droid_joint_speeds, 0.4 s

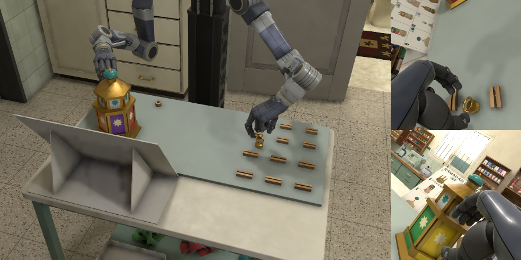R joints 70 5 -55 117 63 -61 -49, 491 -138 983, 56 41 -72, 58 42 69, 50, tips 14 15 124, 21 79 125, 4 79 125, -12 80 122, -27 82 109. L joints 63 55 -44 70 74 -100 -69, 484 397 919, 0 -1 -100, -49 87 -1, 40, tips 15 -20 124, 23 -75 126, 6 -74 125, -10 -40 66, -21 -39 60. Torso joints 569. Base. Camera 1598 583 1813, -73 -27 -63, -35 94 1

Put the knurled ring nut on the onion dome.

[0.00, 0.00, 0.00, 0.00, 0.00, 0.00, 0.00, 0.48, 0.000, 0.000, 0.000, 0.000, 0.000, 0.000, 0.000, 0.000, 0.000, 0.000, 0.000, 0.000, 0.000, 0.000, 0.000, 0.02, -0.16, -0.04, -0.03, -0.12, 0.15, -0.08, 0.58, 0.000, 0.000, 0.000, 0.000, 0.000, 0.000, 0.000, 0.000, 0.000, 0.000, 0.000, 0.000, 0.000, 0.000, 0.000, 0.000, 0.000, 0.000, 0.000]
